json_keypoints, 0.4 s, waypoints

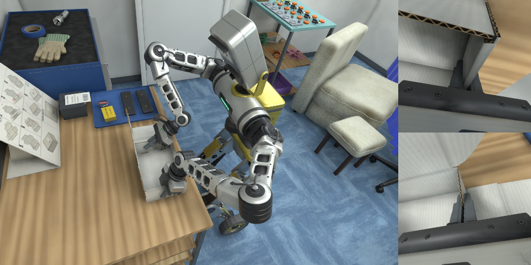R 433 -50 48, 78 -1 -62, -1 -100 1, 2. L 421 191 36, 38 -1 -93, 2 100 0, 9. Base. Camera 535 646 902, -31 -61 -73, -93 35 10
{"right": {"points": [339.0, -49.0, 122.1, 433.1, -39.1, 47.5, 433.0, -61.1, 47.7]}, "left": {"points": [375.7, 192.0, 147.2, 421.5, 205.3, 36.1, 420.8, 176.3, 36.1]}, "base": [0.0, 0.0, 0.000]}

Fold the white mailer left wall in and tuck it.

{"right": {"points": [337.9, -48.0, 116.8, 432.9, -39.7, 43.2, 432.8, -59.8, 43.6]}, "left": {"points": [376.4, 189.9, 138.2, 421.9, 202.4, 27.1, 421.3, 175.3, 27.1]}, "base": [0.0, 0.1, 0.001]}
